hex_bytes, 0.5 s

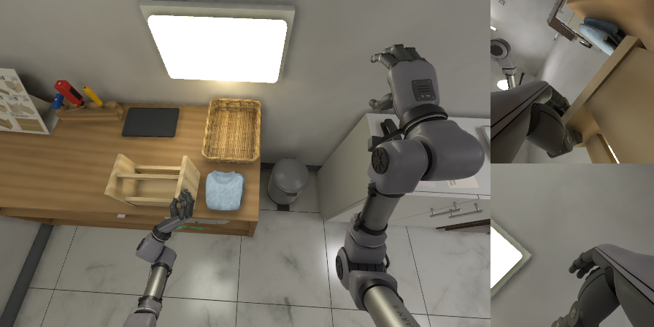R 293 360 361, 4 67 74, -9 -73 67, 78, tips 15 1 125, 25 93 125, 5 94 125, -15 94 122, -38 93 108. L -224 741 217, 2 -34 94, -100 8 5, 8, tips 15 -35 124, 21 -58 125, 5 -59 125, -12 -59 122, -30 -58 109. Base. Head 0 66. Camera 1682, 0 91 41, 100 0 0

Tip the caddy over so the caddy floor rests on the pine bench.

8008008008008008002F98008008008008008008008008008008008008008008008BF7887B783E7F38D3FFF8008008008008008008008008008008008008007E8807800800800800800
